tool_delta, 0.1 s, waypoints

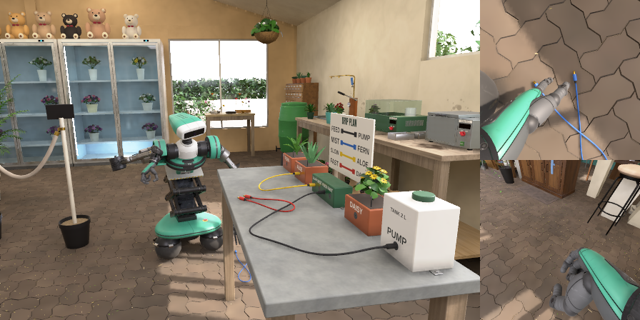R -567 572 2023, 34 88 -32, -88 18 -44, 13, tips 17 27 107, 17 67 108, 6 43 75, -10 40 66, -21 39 60. L -15 1174 2451, 28 63 -72, -3 -75 -67, 47, tips 67 -89 86, 34 -146 93, 6 -157 98, -22 -146 97, -49 -124 82. Base. Camera 1324, 0 21 98, 100 2 0

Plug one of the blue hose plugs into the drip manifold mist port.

R500500499500499500501t500500500i500500500m499501500r500500501l501500499 L499500501500500500501t501501500i500500500m500500500r500498497l500499500 B500500500
